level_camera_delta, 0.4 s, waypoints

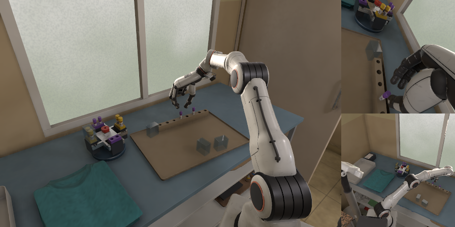R 68 583 1050, -7 100 0, -100 -7 -1, 24, tips 21 44 177, 34 89 178, 9 89 178, -14 57 94, -30 56 85. Base. Camera 709, 1 52 85, 100 -1 0

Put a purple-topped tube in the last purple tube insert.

R498541498t500500500i500500500m500500499r500500500l500500500 B500500500
